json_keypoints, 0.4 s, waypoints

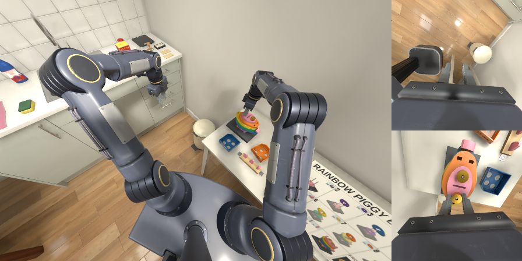R 609 -65 158, 0 0 -100, -99 16 0, 24. L 469 401 219, 0 0 -100, 100 0 0, 29. Base. Camera 38 27 750, 49 19 -85, 37 -93 0
{"right": {"points": [609.4, -65.2, 278.0, 631.2, -68.4, 157.9, 587.5, -61.2, 158.0]}, "left": {"points": [469.3, 401.2, 339.2, 493.2, 401.0, 219.1, 444.7, 401.0, 219.2]}, "base": [0.0, 0.0, 0.000]}

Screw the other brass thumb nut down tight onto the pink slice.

{"right": {"points": [608.8, -65.1, 277.1, 629.4, -86.9, 157.2, 588.7, -43.8, 157.1]}, "left": {"points": [469.4, 401.1, 339.1, 493.3, 400.9, 219.1, 444.8, 400.9, 219.2]}}
